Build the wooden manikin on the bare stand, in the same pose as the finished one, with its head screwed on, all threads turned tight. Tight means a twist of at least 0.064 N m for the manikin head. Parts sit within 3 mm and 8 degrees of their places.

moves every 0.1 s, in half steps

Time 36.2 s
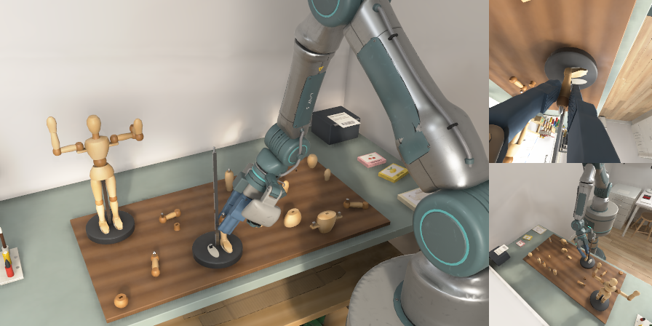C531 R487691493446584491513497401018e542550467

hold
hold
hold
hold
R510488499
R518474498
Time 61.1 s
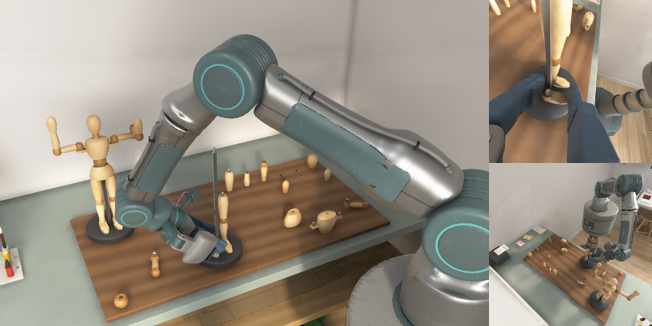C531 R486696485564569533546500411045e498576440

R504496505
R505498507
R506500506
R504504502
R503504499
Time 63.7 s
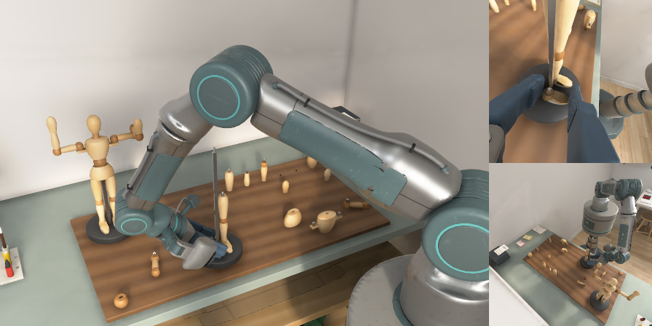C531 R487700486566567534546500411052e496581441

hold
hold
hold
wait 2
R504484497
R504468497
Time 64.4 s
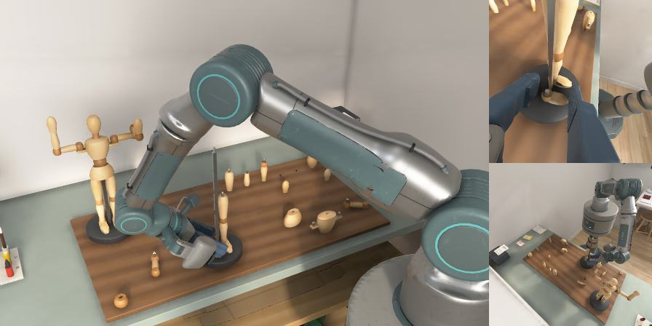C531 R487699486566567534546499411052e496580441

R493444501499504506500
R481426506496510512476
R460408516493520519500
R442400523490528526500
R432392527488532532500
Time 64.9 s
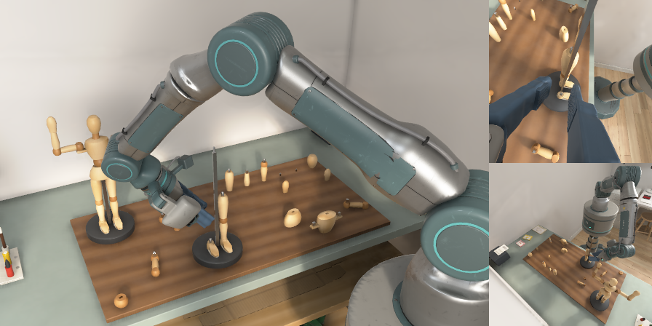C531 R477678489559578520532500405029e503568443

R430388528489532534500
R431386529491534535500
R432388533495536536500
R439396544499544538500
R452408555501554540500
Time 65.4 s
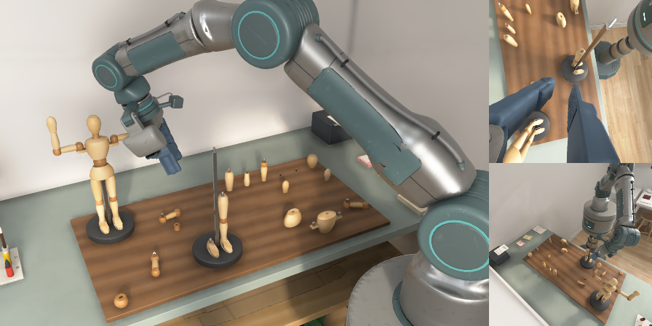C531 R460651498534594500498501400028e512559448

R474434567503562540500
R496458575507564538500
R517482578512568532500
R529500581515570529500
R542518584516570526500
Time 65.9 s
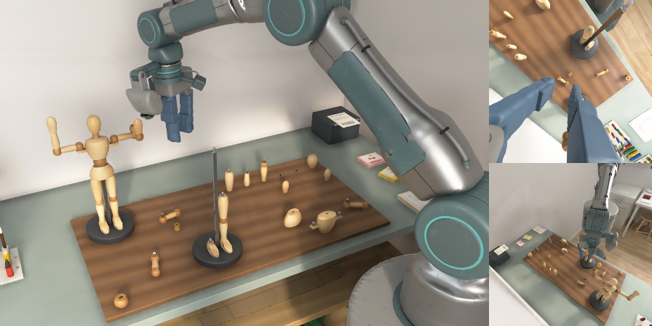C531 R461645518503600498443500418028e524554456

R551528586518570522500
R558536585521570519500
R559540582524570515500
R562546581526572512500
R561550579526572508500
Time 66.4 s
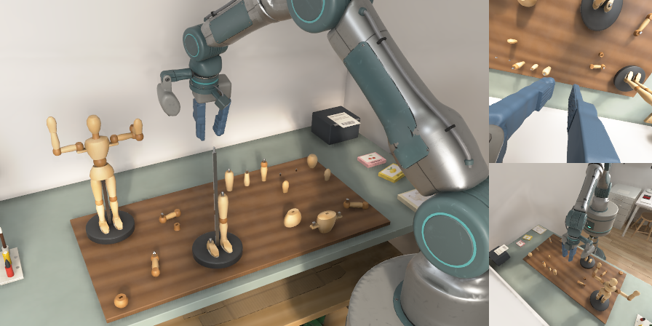C531 R475656540494598519405500468028e533551461

R564558576526572506500
R566562571526570503500
R568570567527570497500
R568572562526570494500
R567574558525568493500
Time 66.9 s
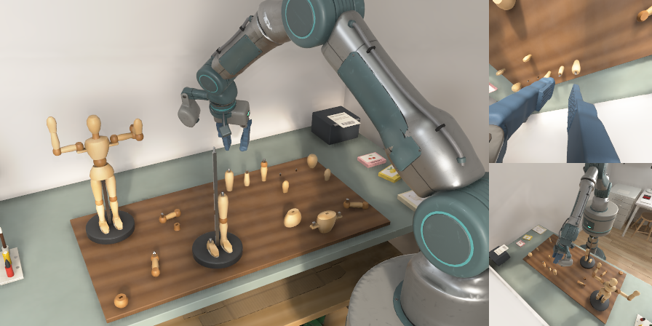C531 R491673558512592538405500530028e532559469

R565570554524564490500
R558562546519556488500
R550556540517548489500
R542548532512532492500
R534544524508520494500
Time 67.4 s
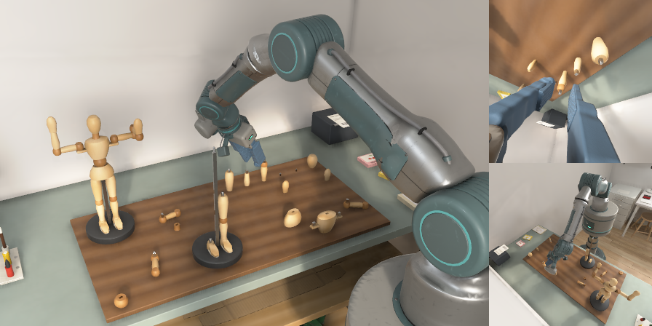C531 R504688569535585540425500566028e527578479

R523530517
R514520509
R506506503
R504502499
hold
hold
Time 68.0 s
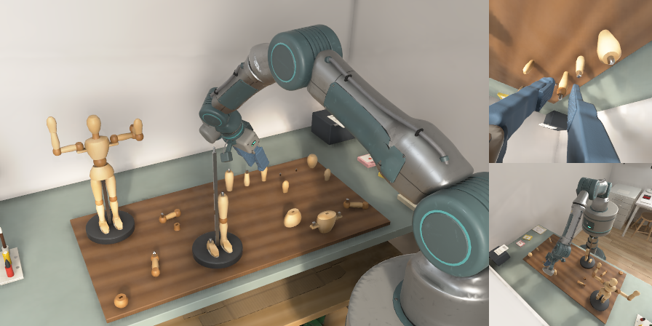C531 R506692571537584540426500567028e527583481

hold
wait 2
R511506506
R518516513
R525530518499502499500
R523532517
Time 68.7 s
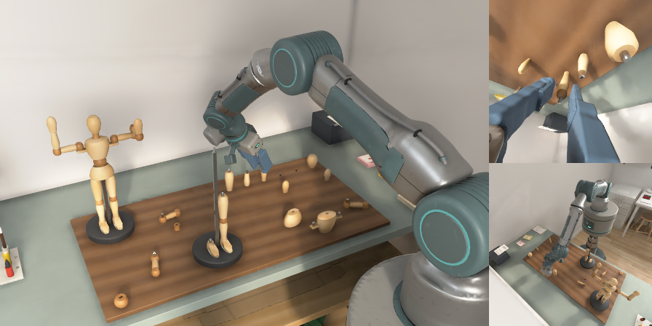C531 R509697574538584539427501568028e528587483

R518528511500500500500
R513516505
hold
R504500499
hold
R501496499500500500485
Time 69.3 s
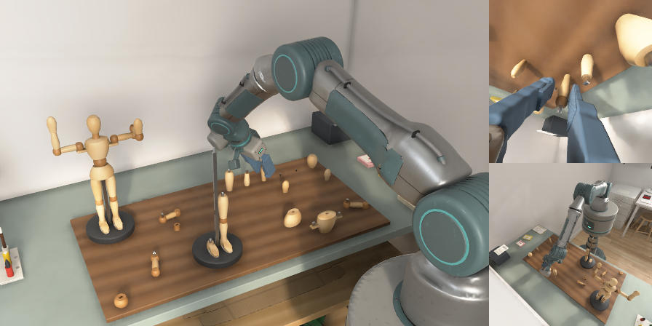C531 R511700576537584540426500568028e529590485

hold
hold
hold
R504496499
R504486499
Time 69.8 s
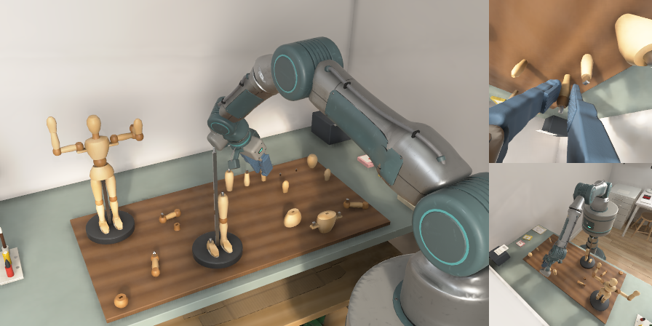C531 R511700576537584540426501568018e529590485

R503472497500500500495
R501456499
R501452499
R501460499
R503474497
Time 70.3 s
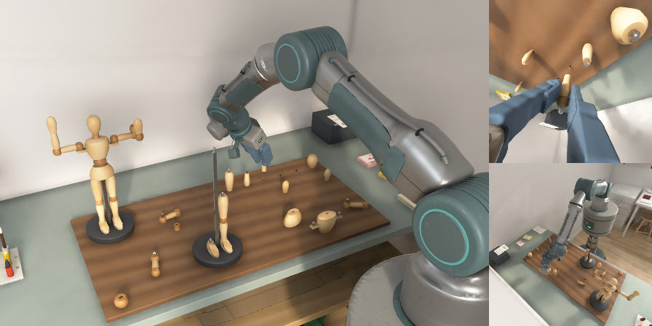C531 R511691576537584540426501568018e530584484

hold
hold
hold
hold
R495486488
R485472475501498501500
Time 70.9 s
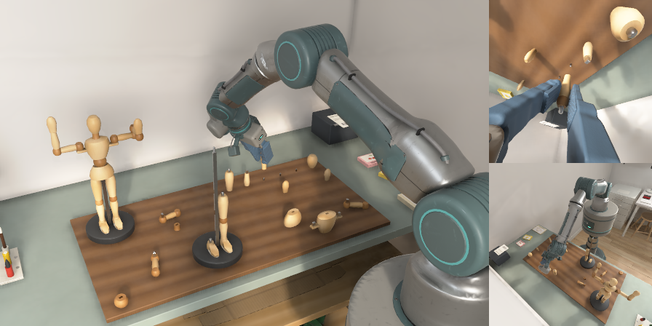C531 R511690575537584540427501568018e530583483

R469448452501496501500
R456432432500496500500
R445418418500496500500
R441414413499494501500
R441412408
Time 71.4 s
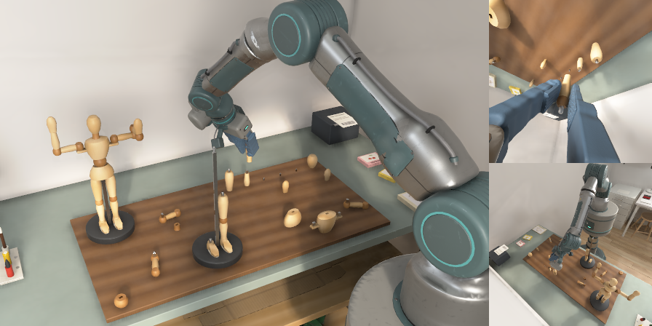C531 R499673559535584542424499564018e527566470

R444412406498496501500
R443414404498496501500
R444416404
R443420399497500503500
R446426395497500503500
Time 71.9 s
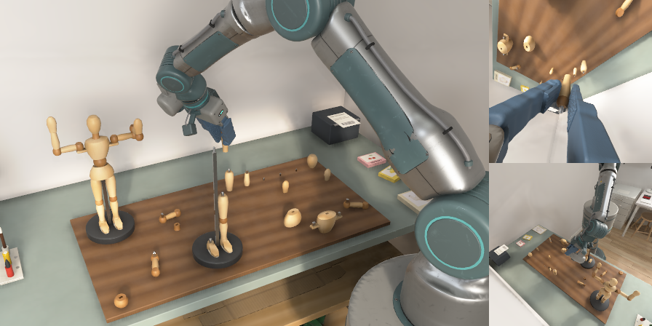C531 R484653535532584543422498562018e525550453

R446434389497498503500
R445444385497498503500
R450458386497498503500
R457474391
R471500406
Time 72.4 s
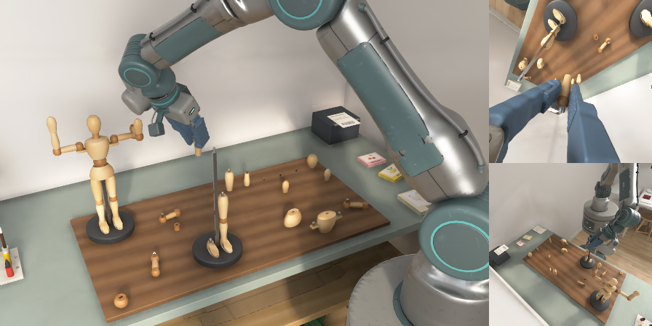C531 R471641507530586542421497561018e524541437

R482526422498502501500
R500562442498504501500
R513592459500506500500
R528614475502508499500
R534622488502508499500
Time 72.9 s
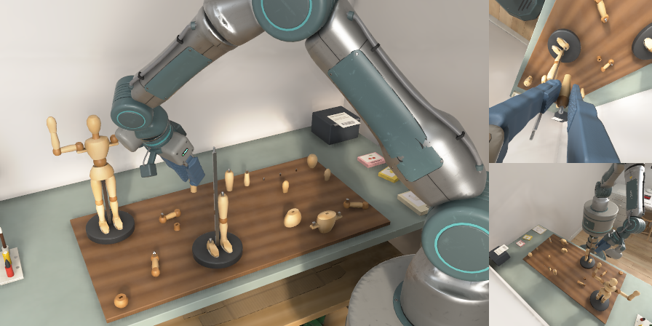C531 R471658493532585542423497564018e518545434

R536614496502508499500
R533600498501506499500
R524580497503504500500
R519564496503504500500
R511542498
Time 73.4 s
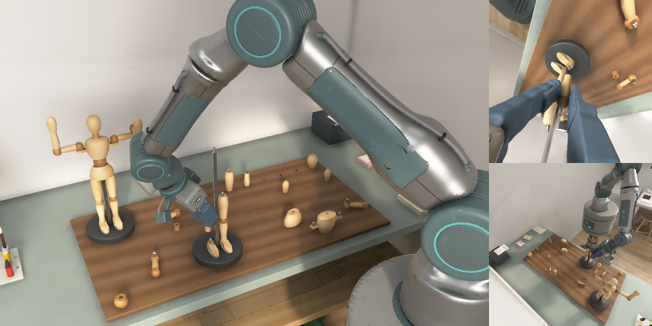C531 R477683493535584542427497568018e510556439

R506526497
R501510499
hold
hold
hold
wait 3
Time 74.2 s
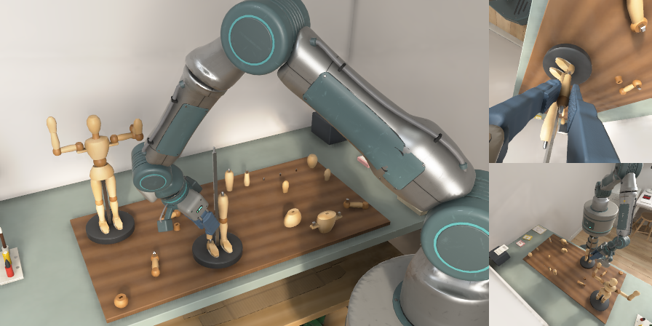C531 R478687493535584541427497568018e508558440

R504498504
R506500509
R506502506
R504504501
R501504499
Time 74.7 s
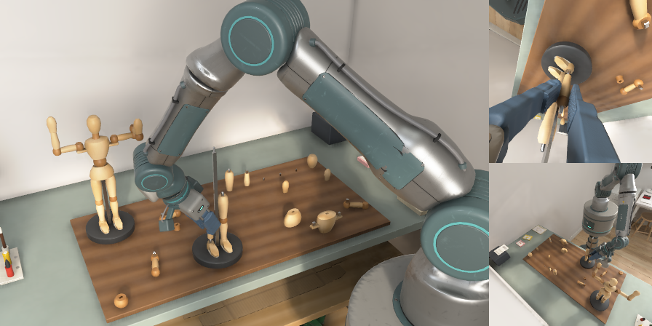C531 R478688494535584542427497568018e508559440

R501504499
R501504499
R504504499
hold
hold
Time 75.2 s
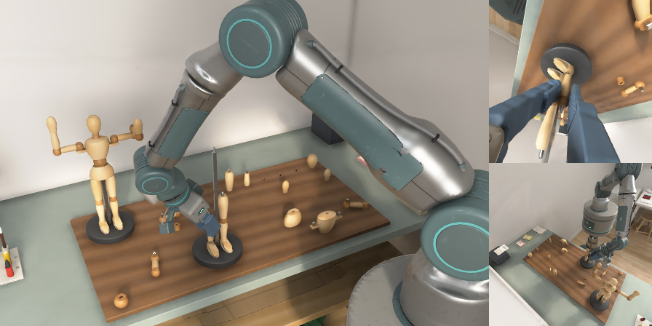C531 R478689494535584542427497568018e508560441

hold
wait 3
R501502499
R501508499
R501508499
R501504499
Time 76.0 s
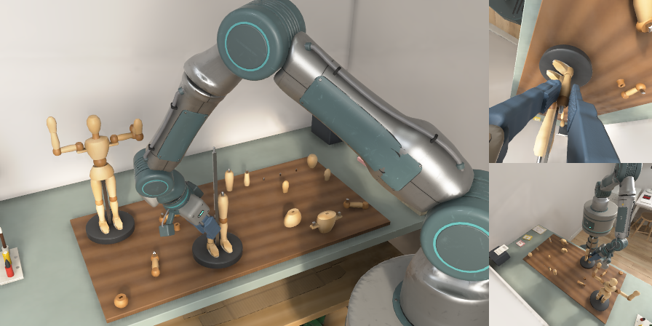C531 R478691494535584541427497568018e507561441

hold
hold
hold
R501498499500500500510
hold
hold
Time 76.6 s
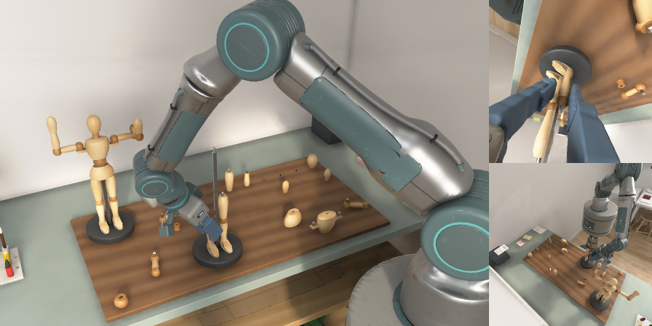C531 R478691494535584541427497568028e507562441

R504498499
hold
hold
hold
R497484497
R493468496
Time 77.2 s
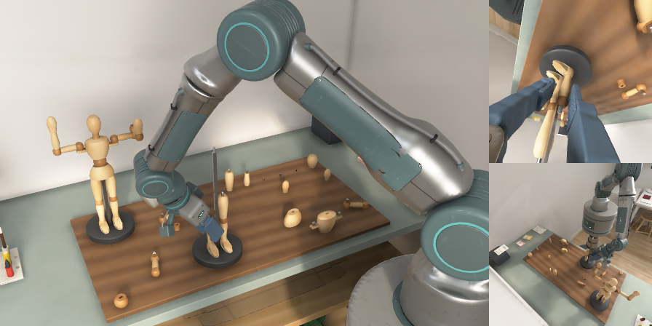C531 R478690494535584541427497568028e507561441

R489444491
R488422487499500501504
R483398488497498500500
R480382494496496499500
R477374499494496500500
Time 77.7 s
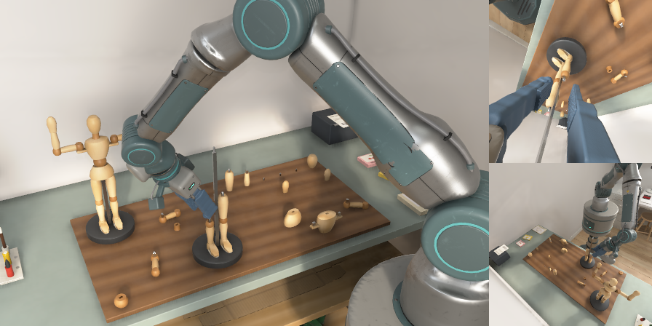C531 R474670492534585541426498567032e514550436

R477370505
R482378513494496500500
R490394525494496500500
R503422546494496500500
R513448562494496500500
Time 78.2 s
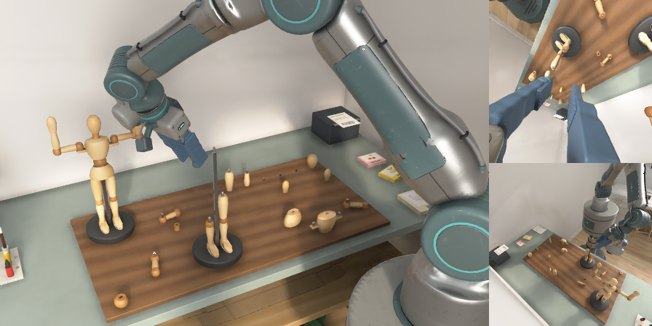C531 R470642497533587537424501564032e523542434

R529480585493494498500
R540506599493494498500
R543534609495494497500
R538554609498492497500
R531572602500492497500
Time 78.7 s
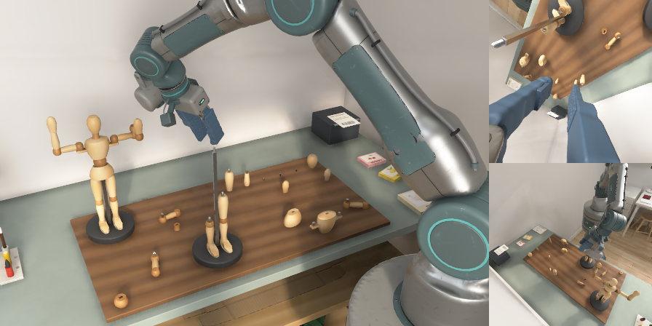C531 R478646522533588533420507560032e524548448

R523586594502490496500
R513596583505490497500
R506604578507490496500
R500608571507490496500
R499608567508490498500
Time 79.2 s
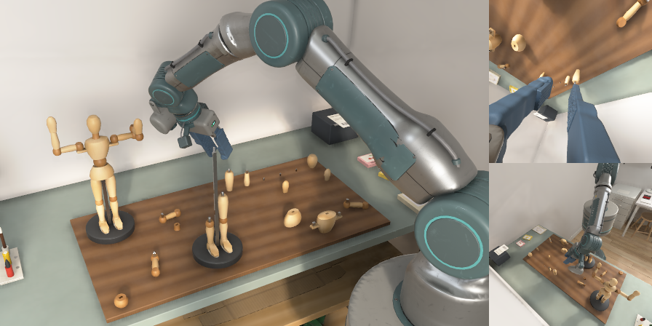C531 R480670544534586538416510554032e518567463

R499600558508490498500
R501586550508492498500
R503570539506494499500
R509554529
R512534519503498501500
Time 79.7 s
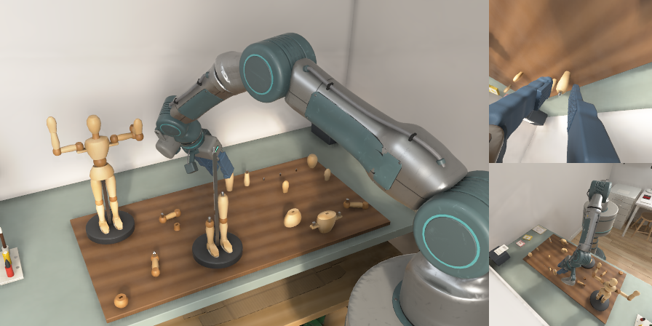C531 R481691557534584543414509550032e515585472

R509520509
R504508503
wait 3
R504496498
hold
hold
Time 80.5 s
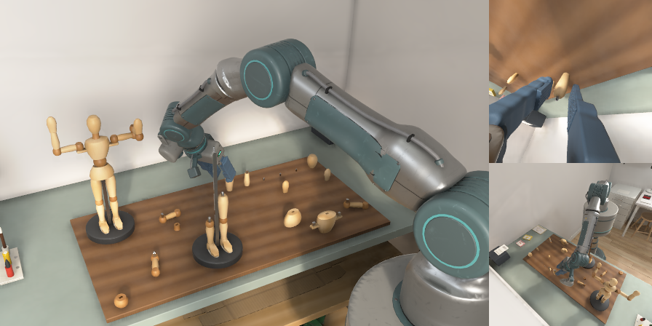C531 R482694559533583544413509549032e515588473

R510506506
R519518515502500499500
R525530518
R523532518
R517524511
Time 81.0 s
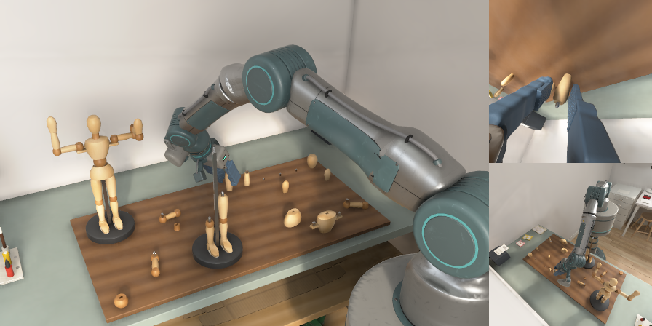C531 R485700562534583544414509550032e516592476

R513516507
R506506504
R504500500
hold
R504496498500500500486
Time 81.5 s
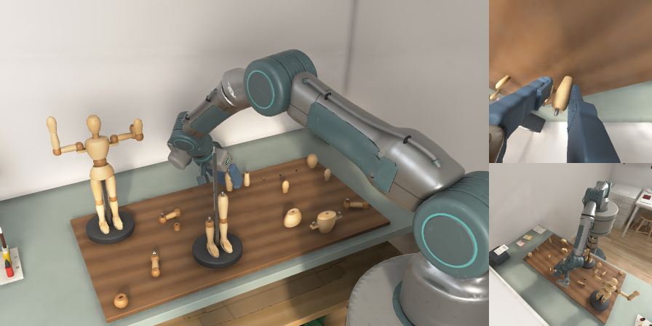C531 R487703563534583544414509549032e517594477

hold
hold
hold
hold
hold
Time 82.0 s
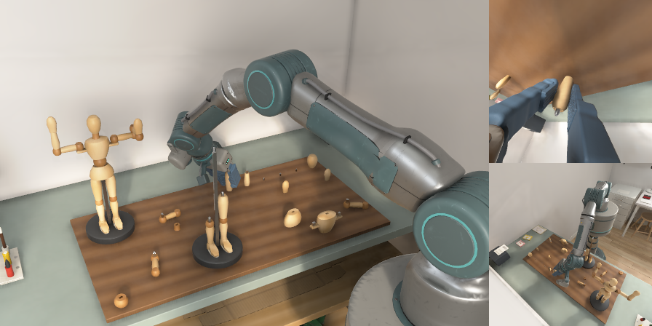C531 R487703563534583544414509549023e517594477

R501494497500500500494
R501484497
R502472499
R504458498
R504452498
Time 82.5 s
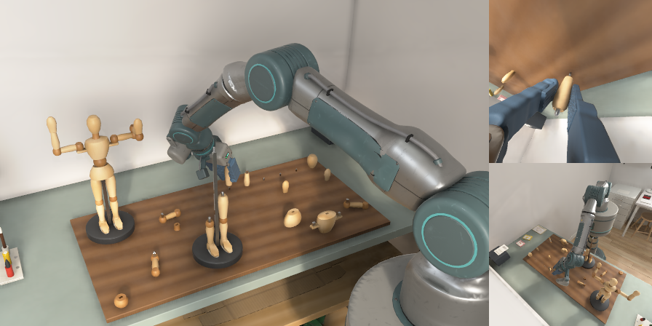C531 R487697563534583544413509549023e517591476

R504460498
R502472499
hold
hold
hold
hold
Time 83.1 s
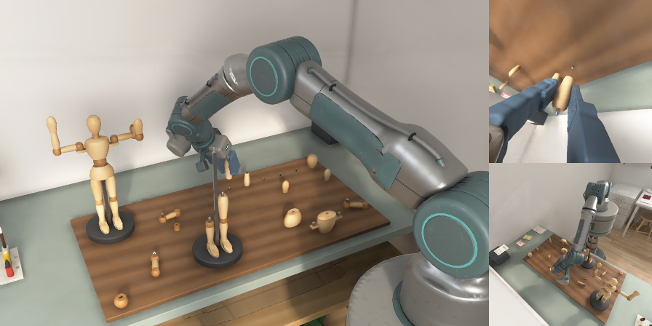C531 R486693563534583544414509550023e518587475

R498482492
R489464483
R477434469499500503500
R466412457
R459390451498502501500
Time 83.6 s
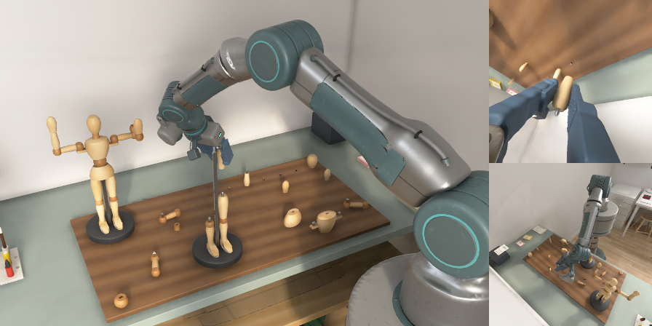C531 R481679557533583544413508549023e517578471

R456384446
R455382444497502499500
R455384440496500502500
R454390434
R452396426
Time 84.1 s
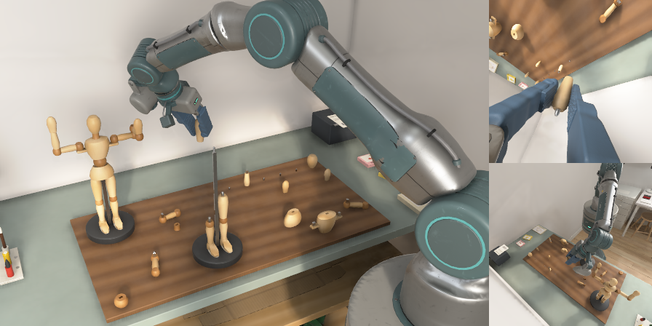C531 R469650542532585542414508550023e517564459

R447410412
R446424404
R447446394501500497500
R454468391503498496500
R473498395
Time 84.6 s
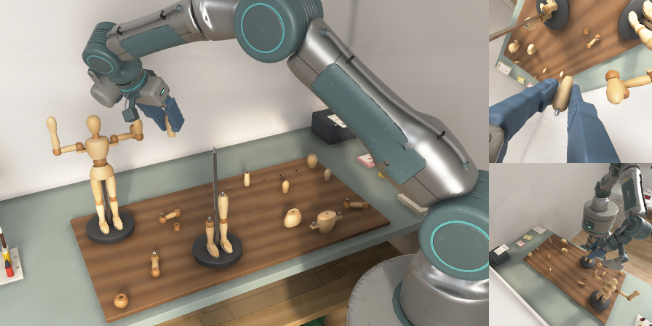C531 R455637516533583544413509549023e513556444

R495522406
R525550420500500500500
R549570433
R567586446
R575592458
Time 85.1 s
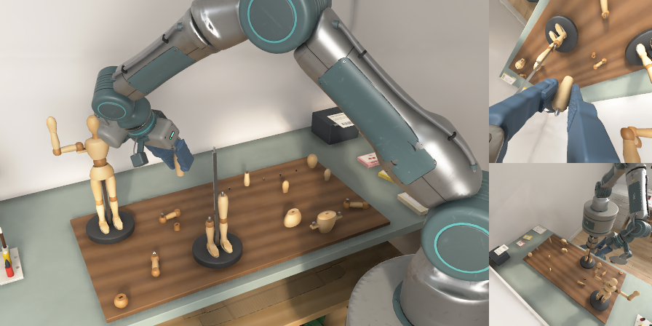C531 R464653499533583545413509549023e515549435

R575588467
R567578473
R552564479
R537552484
R521536492
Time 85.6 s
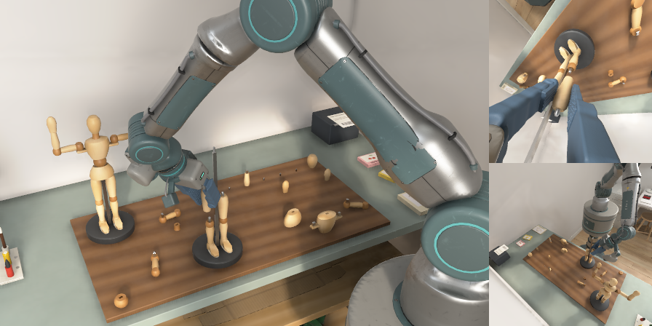C531 R477671494533583545413509549023e515549436

R510524497
hold
hold
R502496499
hold
hold
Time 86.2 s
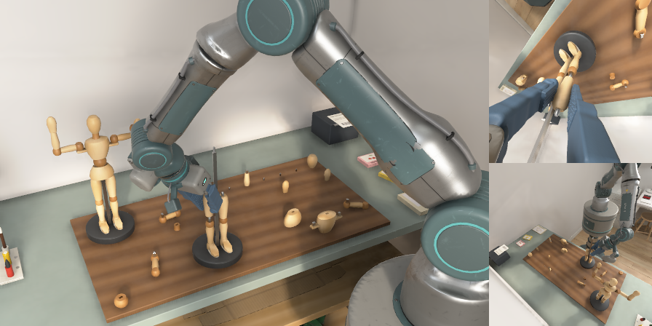C531 R478673494533583545413509549023e514550437

hold
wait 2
R503502501
R503506501503500501500
R503508501
R502504499
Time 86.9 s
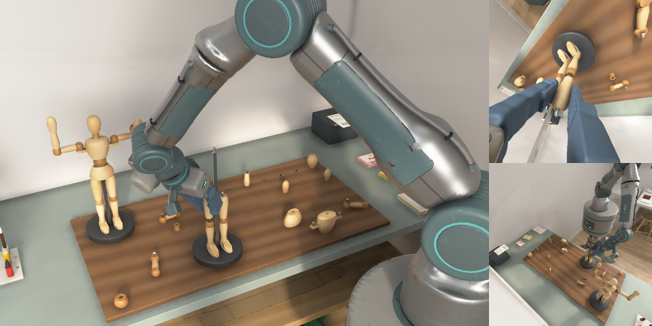C531 R478675494533583545413508549023e514551437

R502504499
hold
R504502498
hold
R504498498
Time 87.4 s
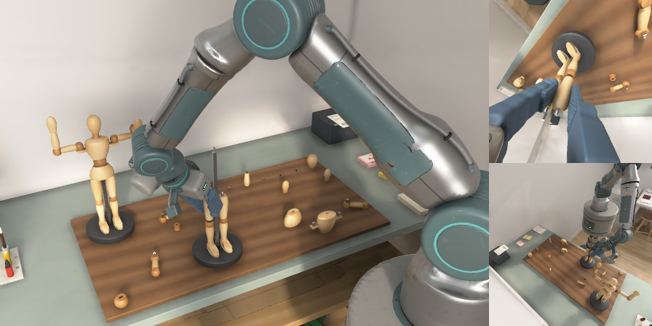C531 R478676494533583545413508549023e513552437

hold
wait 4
R502502499
R502508499
R502508499
R504504498
